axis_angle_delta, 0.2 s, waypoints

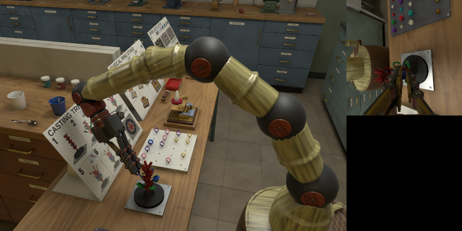R 556 -10 970, -61 25 -75, 78 -1 -63, 7. Base. Camera 281 589 1594, 19 -81 -55, -97 -23 0

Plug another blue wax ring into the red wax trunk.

position: 0.0 0.1 0.0; rotation: -0.86 -0.41 0.31 0.1; gripper: 0.0
base: 0.1 0.0 0.1
